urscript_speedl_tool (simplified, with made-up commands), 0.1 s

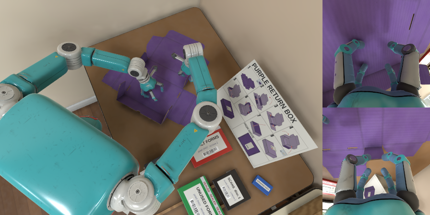R 135 898 491, 5 99 9, 97 -7 24, 37, tips 0 -25 123, 26 0 123, 0 26 123, -27 0 123. L -40 991 425, 36 91 -20, 91 -30 27, 69, tips 0 42 123, 42 0 123, 0 -41 123, -41 0 123. Base. Camera 1018, -1 94 33, 100 1 0

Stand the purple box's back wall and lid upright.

right: speedl(in_tool([0.007, 0.006, 0.097, 0.07, -0.07, -0.08]), a=5)
right: rq_move(194)
right: set_thumb([0.000, 0.013, 0.000])
right: set_index([-0.017, 0.000, 0.000])
right: set_middle([0.000, 0.000, 0.000])
right: set_ring([0.022, 0.000, 0.000])
left: speedl(in_tool([0.000, 0.000, 0.000, 0.00, 0.00, 0.00]), a=5)
left: rq_move(67)
left: set_thumb([0.000, 0.000, 0.000])
left: set_index([0.000, 0.000, 0.000])
left: set_middle([0.000, 0.000, 0.000])
left: set_ring([0.000, 0.000, 0.000])
set_base([0.000, 0.000, 0.00])
